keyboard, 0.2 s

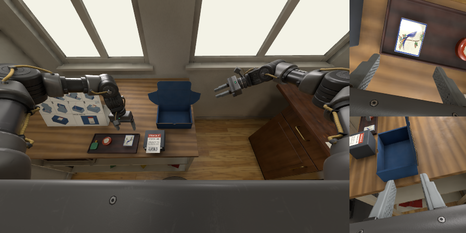R 255 501 508, -82 57 1, 1 0 100, 41. L -294 624 337, 0 98 -21, -100 0 0, 88. Base. Head 0 56. Camera 1520, 0 83 56, 100 0 0

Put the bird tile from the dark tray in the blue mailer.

L> d1 f23 s26 e1 x5
